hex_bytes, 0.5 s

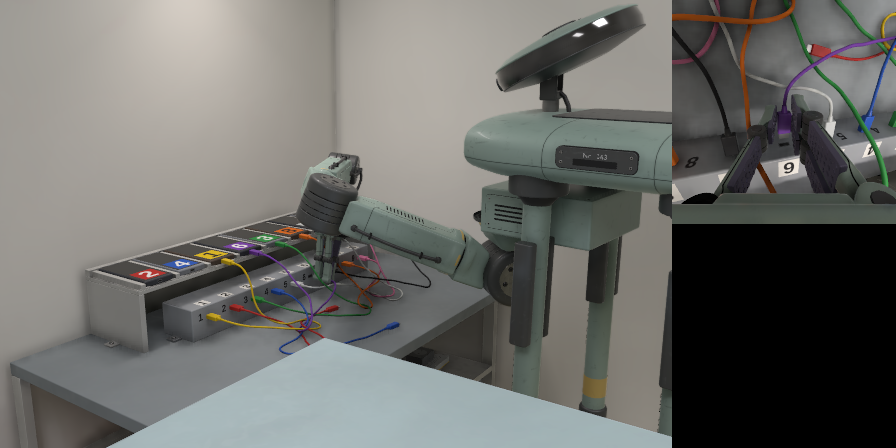R -30 512 1633, -17 97 -20, -58 -26 -77, 16. Base. Camera 570, 0 23 97, 100 2 0

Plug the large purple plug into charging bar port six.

7948088048008077E6ED5800800800
